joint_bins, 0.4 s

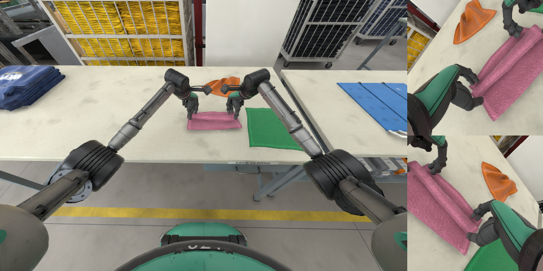R joints 52 20 -35 78 33 -81 13, 615 -139 836, -17 -4 -98, 95 25 -18, 39, tips 15 19 124, 24 73 126, 6 73 125, -10 41 62, -22 40 57. L joints 56 12 -42 73 29 -80 20, 616 56 833, -17 5 -98, -95 26 17, 39, tips 15 -20 125, 24 -73 126, 6 -74 125, -10 -41 62, -21 -40 56. Torso joints 238. Base. Head 0 45. Camera 137 0 1283, 61 0 -79, 0 -100 0

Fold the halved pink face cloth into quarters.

127 128 129 127 126 136 127 111 128 129 128 128 126 128 128 127 128 128 128 130 128 128 129 127 128 128 128 126 136 128 111 128 125 128 128 128 128 128 129 128 128 128 130 128 128 130 128 128 128 128 128 128
